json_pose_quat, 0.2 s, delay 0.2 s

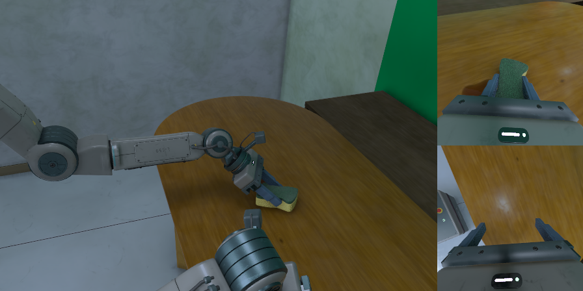R 626 -224 105, 32 30 -90, 93 -29 23, 110. L 806 101 24, 67 -36 -65, -48 -88 0, 48. Camera 421 -571 675, 27 79 -55, 95 -32 1
{"right": {"position": [0.626, -0.224, 0.105], "rotation": [0.021, -0.773, -0.595, -0.222], "gripper": 0.110}, "left": {"position": [0.806, 0.101, 0.024], "rotation": [0.103, 0.881, -0.223, 0.404], "gripper": 0.048}}

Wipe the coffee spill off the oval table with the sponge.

{"right": {"position": [0.627, -0.224, 0.105], "rotation": [0.021, -0.772, -0.595, -0.222]}, "left": {"position": [0.844, 0.174, 0.019], "rotation": [0.104, 0.882, -0.223, 0.402], "gripper": 0.044}}
